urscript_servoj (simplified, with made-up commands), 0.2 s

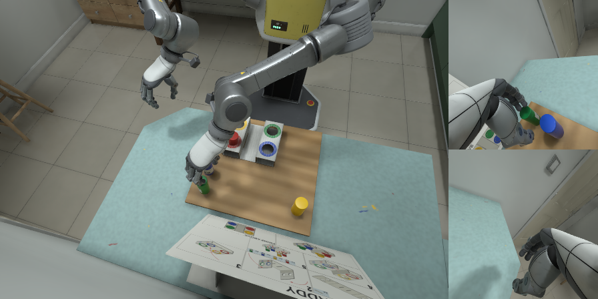R joints 121 71 -117 103 -102 75 -84, 628 -330 916, 3 -5 -100, 73 -68 6, 47, tips 13 19 134, 25 82 136, 7 82 135, -11 83 131. L joints 109 17 -104 56 103 -43 34, 812 -115 886, -1 1 -100, -87 50 1, 48, tips 13 -19 134, 25 -83 135, 6 -83 136, -11 -83 131. Torso joints 520. Base. Camera 1074 78 1524, -45 -22 -86, -32 95 -7
right: servoj([2.1138, 1.2406, -2.0415, 1.7905, -1.7842, 1.3080, -1.4621])
right: rq_move(139)
right: set_thumb([0.013, 0.019, 0.134])
right: set_index([0.025, 0.082, 0.136])
right: set_middle([0.007, 0.082, 0.135])
right: set_ring([-0.011, 0.083, 0.131])
left: servoj([1.9021, 0.2934, -1.8073, 0.9859, 1.7961, -0.7551, 0.5952])
left: rq_move(137)
left: set_thumb([0.013, -0.019, 0.134])
left: set_index([0.025, -0.083, 0.135])
left: set_middle([0.006, -0.083, 0.136])
left: set_ring([-0.011, -0.083, 0.131])
set_torso([0.520])
set_base([0.000, 0.000, 0.0000])

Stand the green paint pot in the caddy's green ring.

right: servoj([2.1147, 1.2405, -2.0412, 1.7907, -1.7828, 1.3091, -1.4627])
right: rq_move(140)
right: set_middle([0.007, 0.083, 0.135])
left: servoj([1.8488, 0.1967, -1.7361, 0.7581, 1.8177, -0.8128, 0.4488])
left: set_thumb([0.014, -0.018, 0.134])
set_base([0.000, 0.000, 0.0001])
